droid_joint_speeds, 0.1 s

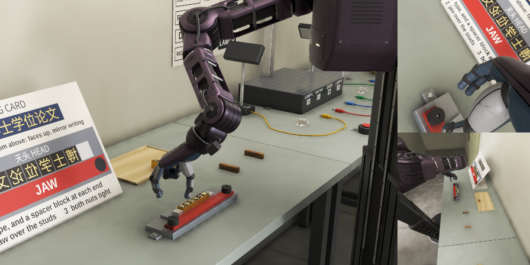R joints 74 -3 -123 93 37 -81 129, 429 90 899, 0 0 -100, 98 -21 0, 47, tips 12 10 105, 20 69 105, 5 69 105, -8 33 55, -18 33 50. Torso joints 802. Base. Camera 489 1350 1448, -8 -95 -31, -100 8 3

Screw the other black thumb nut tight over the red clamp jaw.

[0.48, -0.04, -0.05, 0.36, 0.38, -0.01, 0.18, 0.42, 0.000, 0.000, 0.000, 0.000, 0.000, 0.000, 0.000, 0.000, 0.000, 0.000, 0.000, 0.000, 0.000, 0.000, 0.000, 0.004, 0.000, 0.000, 0.00]
